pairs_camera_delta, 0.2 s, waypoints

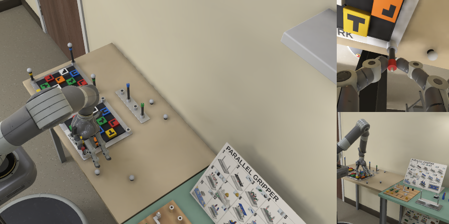R -362 153 1625, -17 77 62, 79 48 -37, 11, tips 0 -20 176, 30 115 165, 0 15 178, -30 110 168. Base. Camera 1476, 5 -61 -79

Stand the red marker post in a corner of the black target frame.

position x=+0 y=+2 z=+2 rotation rx=+0.0 ry=+0.4 rz=-0.6 grip=-11 thumb thumb_x=+0 thumb_y=+3 thumb_z=-1 index index_x=+0 index_y=+2 index_z=-1 middle middle_x=+0 middle_y=-5 middle_z=-2 ring ring_x=+0 ring_y=+0 ring_z=+0 | base forward=+0 left=+0 turn_left=+0.0
